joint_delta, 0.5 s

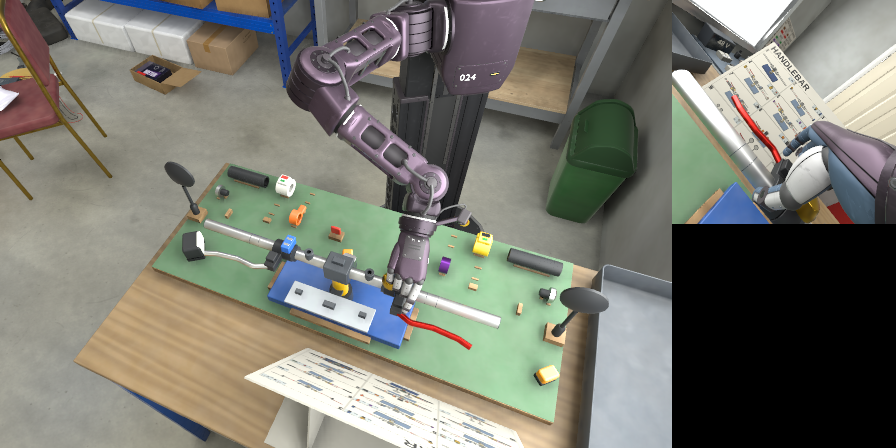R joints 109 49 -127 104 38 -63 96, 591 -268 1014, 22 -17 -96, 91 -33 26, 35, tips 22 7 105, 11 71 105, 5 38 53, -9 36 47, -18 35 43. Torso joints 704. Base. Camera 937 -409 1725, -59 4 -80, 13 99 -5

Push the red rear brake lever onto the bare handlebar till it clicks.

R498506500499495519478499t492500500i501496500m500500504r500499504l501499504 B500500500
